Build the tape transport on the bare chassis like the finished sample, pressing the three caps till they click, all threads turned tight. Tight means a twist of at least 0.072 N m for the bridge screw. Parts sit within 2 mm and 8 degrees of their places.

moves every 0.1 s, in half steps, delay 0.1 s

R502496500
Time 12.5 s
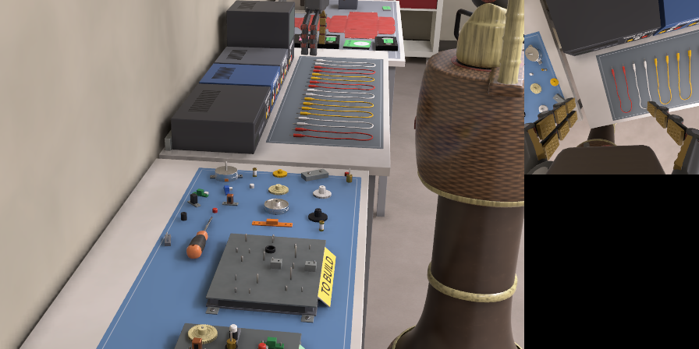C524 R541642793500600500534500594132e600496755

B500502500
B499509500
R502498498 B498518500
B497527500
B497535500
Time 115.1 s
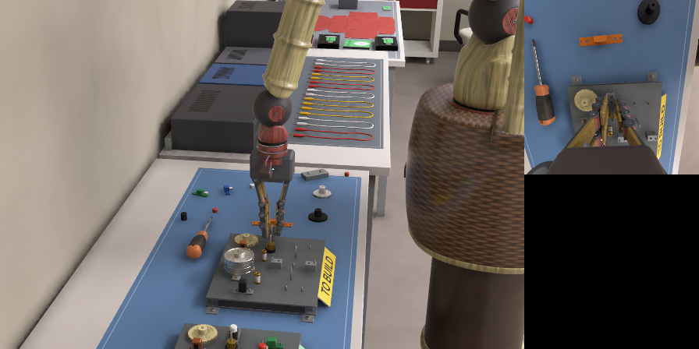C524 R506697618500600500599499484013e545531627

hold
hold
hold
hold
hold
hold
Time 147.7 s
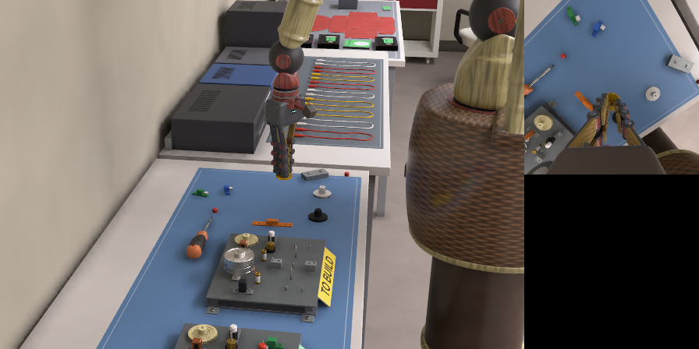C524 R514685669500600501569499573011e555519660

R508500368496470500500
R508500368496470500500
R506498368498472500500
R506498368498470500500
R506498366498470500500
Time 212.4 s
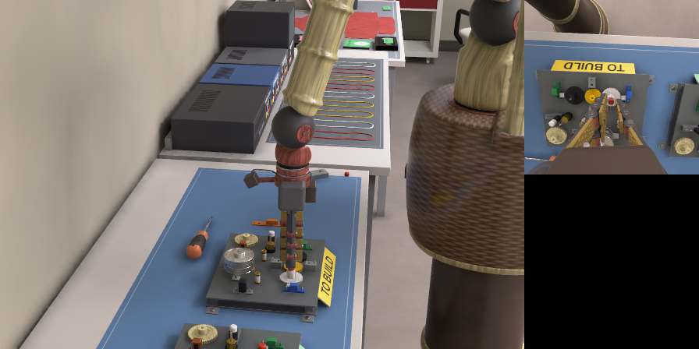C524 R515694580500600500493500400014e555530603

hold
hold
hold
hold
R504500504
R504504508
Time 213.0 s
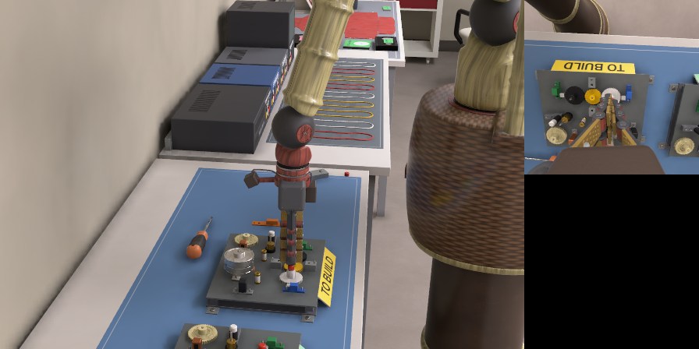C524 R515694580500600500493500400000e555530603

R504510508
R502514504
R504518500
R504526500
R504530502
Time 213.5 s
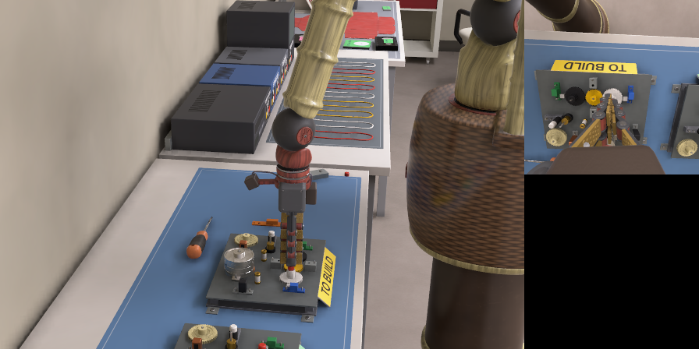C524 R515695581500600500493500400000e554532603

R502532502
hold
hold
hold
R502514502
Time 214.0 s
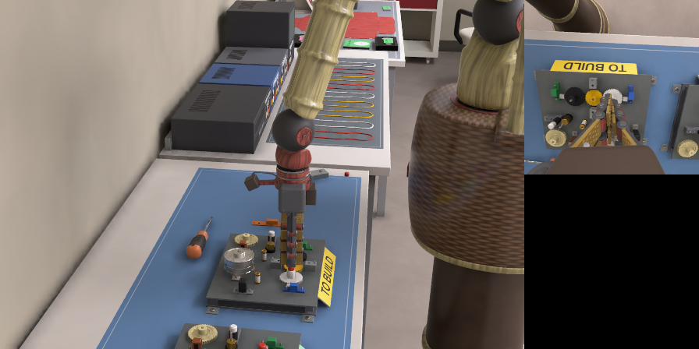C524 R515696581500600500493500400000e553533603

R504496504500500502518
R506476510500502502500
R511456527500506502500
R525454561500516500500
R535468596500526500500
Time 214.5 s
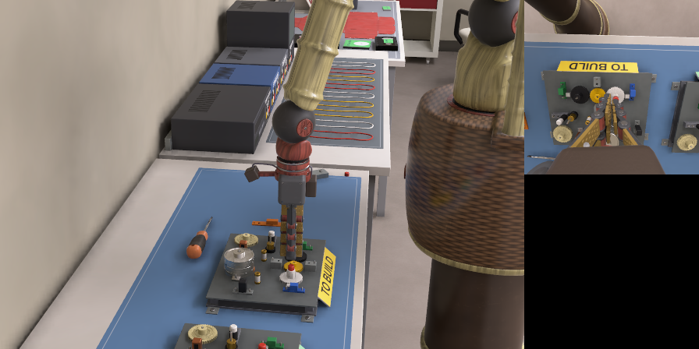C524 R515691584500600500490500401005e556528605

R538484616500532500500
R536492622500534500500
R538498622500534500500
R536498620502534500500
R538498622502534500500
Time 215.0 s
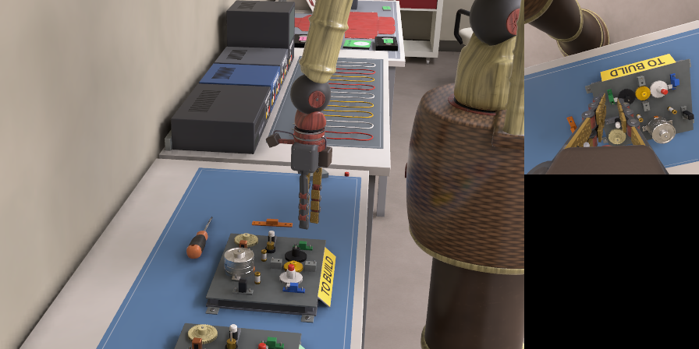C524 R525688614500600499462499408024e558520623

R538496622502534500500
R542498624502534498500
R538498624502534498500
R538498624502534498500
R538498624502534500500
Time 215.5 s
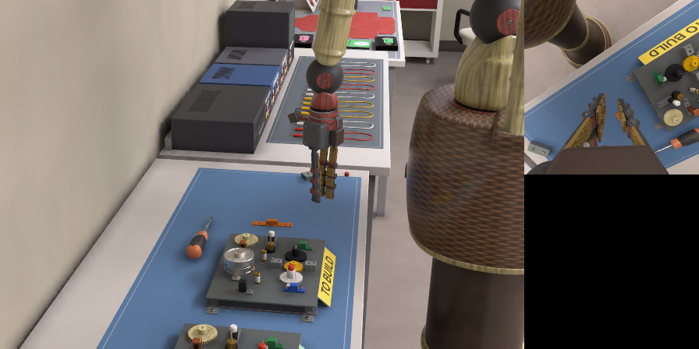C524 R535688646500600499435499424024e560517644

R538498624502534500500
R540498624502534500500
R538498624502534500500
R540498624502534498500
R540498624502534498500
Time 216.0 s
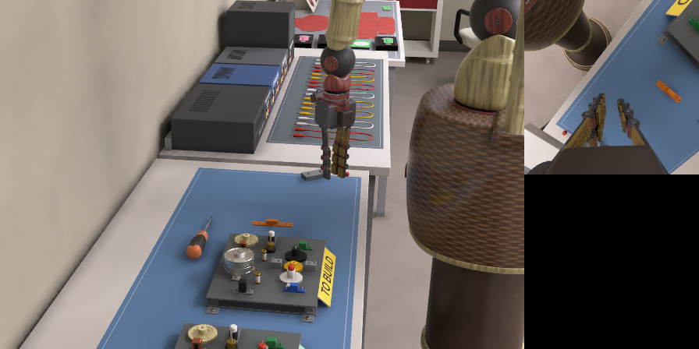C524 R545688678500600499415499448024e566517668

R540498626502534498500
R538500626504534500500
R538504624504532500500
R536518616502530498500
R533534604502528498500
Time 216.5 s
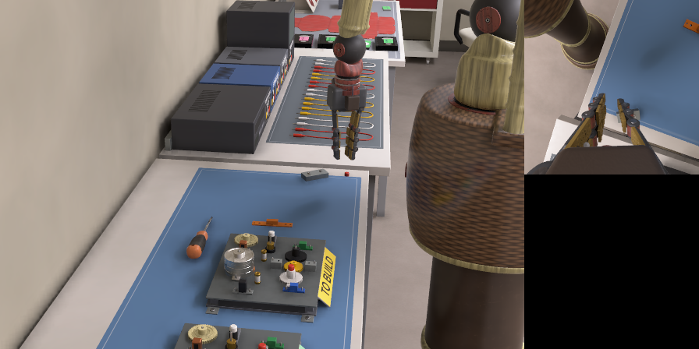C524 R555689710499600499403499475024e576518689

R522550577502522498500
R514556547502514498500
R507546520
R502530506504502500500
R500516500
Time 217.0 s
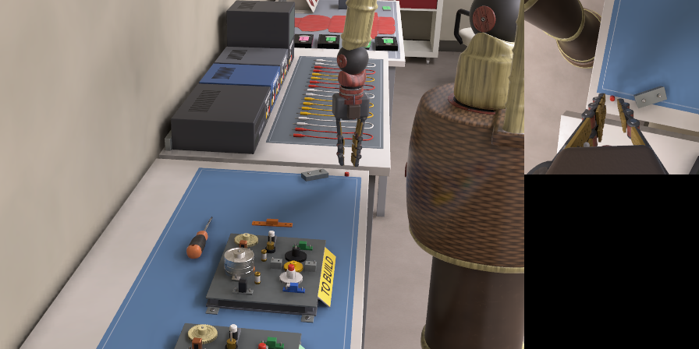C524 R560701725500600499401500489024e577530704

R500508498
hold
R500500500
hold
R502498498
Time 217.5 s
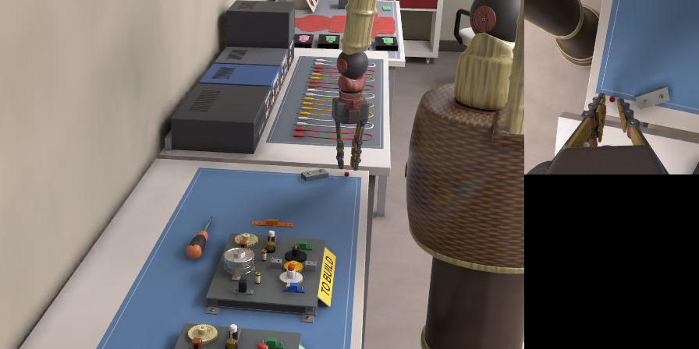C524 R559703725500600500401500489024e576533705

hold
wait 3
R500496496
R498496494
hold
hold
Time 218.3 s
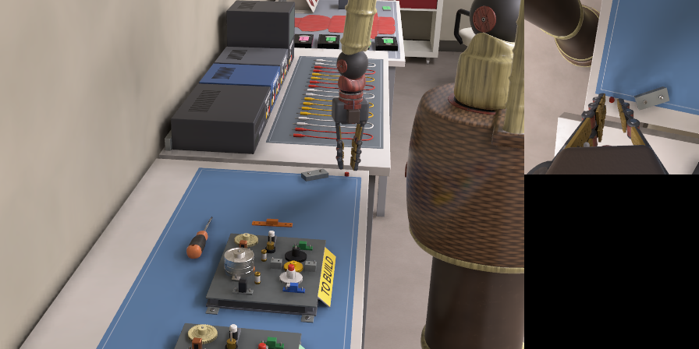C524 R559703724500600500401500489024e576533705

R502498498
hold
R502504498
R500516498
R500524498
R500520498
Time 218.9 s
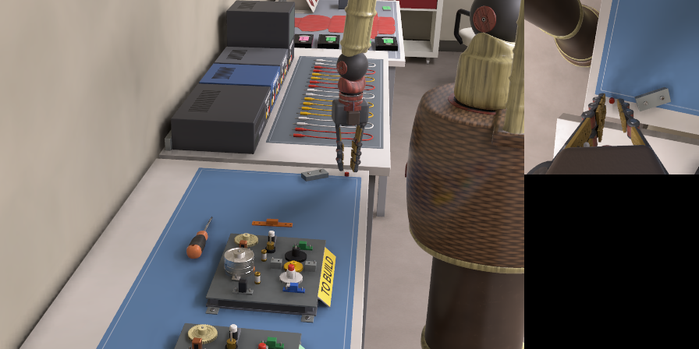C524 R559705724500600500401500489024e575535706

R500512498
hold
hold
R502496496500500502483
hold
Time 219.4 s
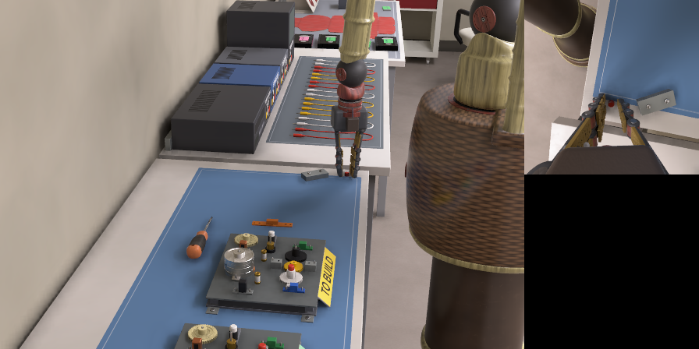C524 R559709724500600500401500489024e574538707

hold
hold
hold
hold
hold
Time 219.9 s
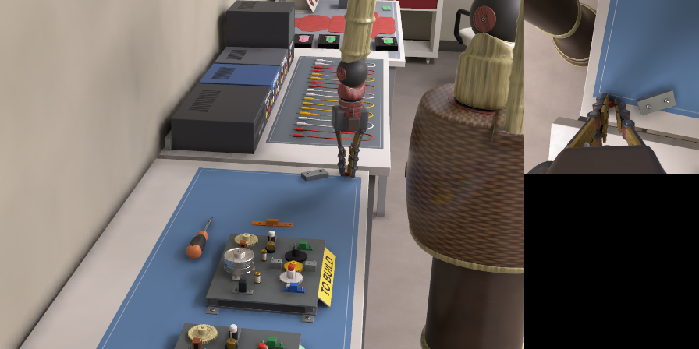C524 R559709724500600500401500489011e574538707

hold
hold
hold
R502476498
R500450492500498500500
R491422474500492500500
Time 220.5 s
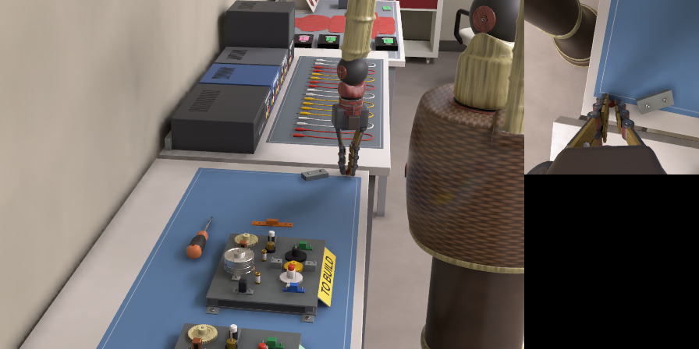C524 R559706724499600500401499489011e575536707

R485412445500486498500
R472426413500478498500
R465452386498470500500
R460476374498466500500
R458492372498466500500
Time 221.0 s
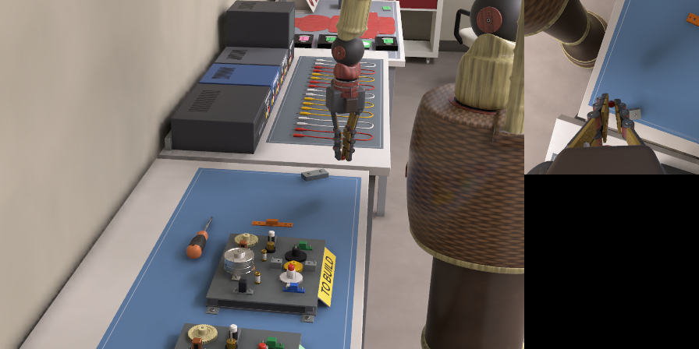C524 R553689704500600501404500471011e574520690

R458498370498466500500
R460500368498466500500
R462498368498466500500
R460498370496466502500
R460498370496466502500
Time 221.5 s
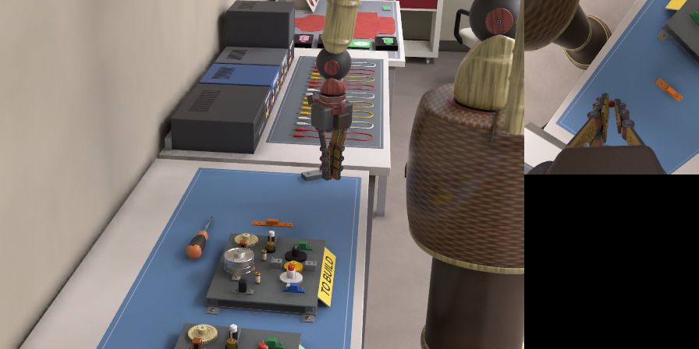C524 R541689671501600501417501444011e564518666

R460500370498464500500
R460498372498464500500
R462498370496466500500
R462498370496466500500
R460498372498466500500
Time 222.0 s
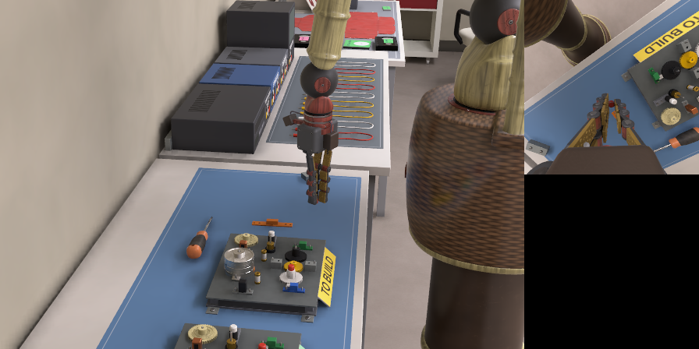C524 R530689637501600501438501421011e558519641

R460500374498466502500
R464502380496468500500
R471506396496472500500
R476510419496478500500
R485514447498486502500
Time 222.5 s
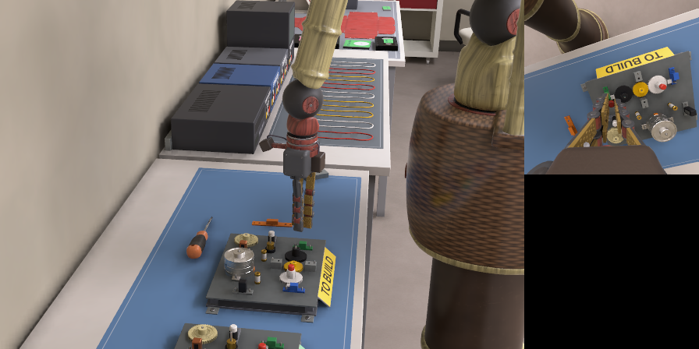C524 R521690608501600501463501407011e556522621

R491514470498492502500
R499512488
R502508496498498500500
R502502500
hold
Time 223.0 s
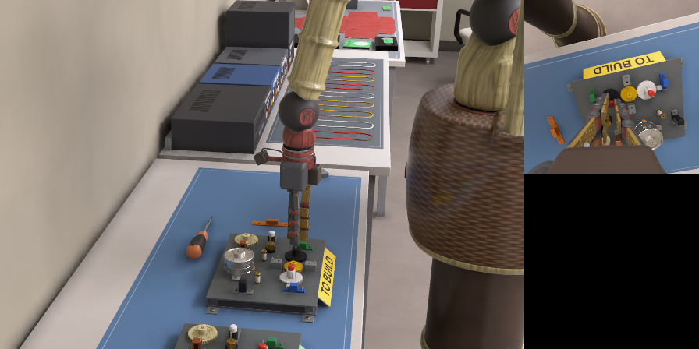C524 R518694602500600500468500405011e554527616

R502498500
hold
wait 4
R504496504
hold
R504496504
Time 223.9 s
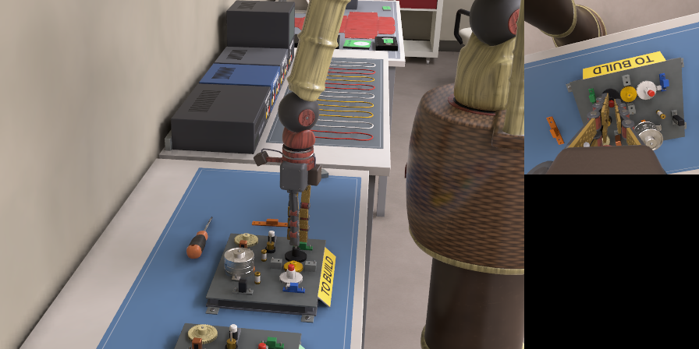C524 R518694602500600500468500405011e554527616

hold
hold
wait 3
R502498500
R502500500
R502502500
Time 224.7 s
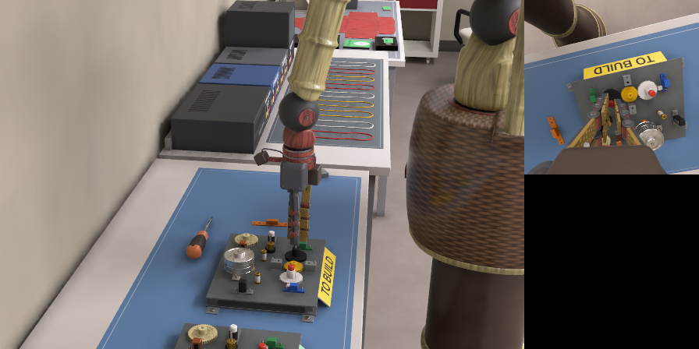C524 R518694602500600500468500405011e554527616

R502502502
R502500502
R502500502
R502502500
R502504500
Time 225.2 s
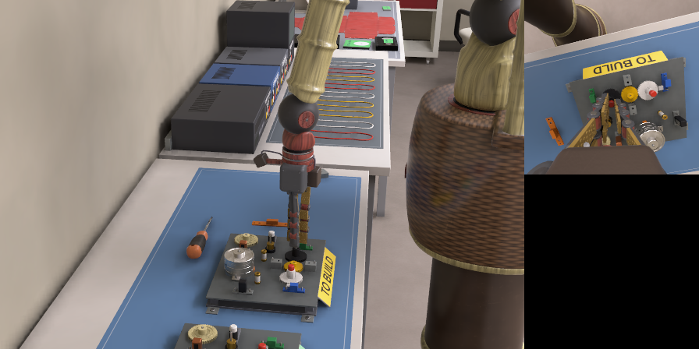C524 R518695602500600500468500405011e553528616

hold
R504500502
R504500502
hold
hold
